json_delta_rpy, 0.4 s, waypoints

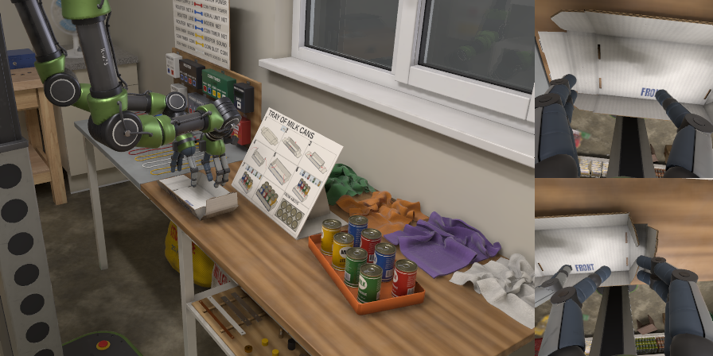R 464 -139 918, 0 -4 -100, -6 -100 4, 36, tips 0 -27 145, 12 26 147, -12 26 147. L 464 27 871, 1 4 -100, -10 -99 -5, 110, tips 0 54 145, 12 -72 147, -12 -74 147. Base. Camera -440 -1438 1638, 59 69 -41, 76 -65 1

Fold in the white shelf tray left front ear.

{"right": {"position": {"x": -0.5, "y": 47.7, "z": -64.0}, "rotation": {"roll": -0.4, "pitch": 0.0, "yaw": -2.8}, "grip": 0.29, "thumb": {"thumb_x": 0.0, "thumb_y": 0.3, "thumb_z": 0.2}, "index": {"index_x": 0.0, "index_y": 0.3, "index_z": 0.1}, "middle": {"middle_x": 0.0, "middle_y": 0.3, "middle_z": 0.1}}, "left": {"position": {"x": -53.3, "y": 91.5, "z": 8.0}, "rotation": {"roll": 0.3, "pitch": 0.3, "yaw": 0.0}, "grip": 0.73, "thumb": {"thumb_x": 0.0, "thumb_y": -19.5, "thumb_z": 0.1}, "index": {"index_x": 0.0, "index_y": 0.0, "index_z": 0.1}, "middle": {"middle_x": 0.0, "middle_y": 0.1, "middle_z": 0.1}}, "base": {"forward": -0.1, "left": 0.1, "turn_left": 0.0}}
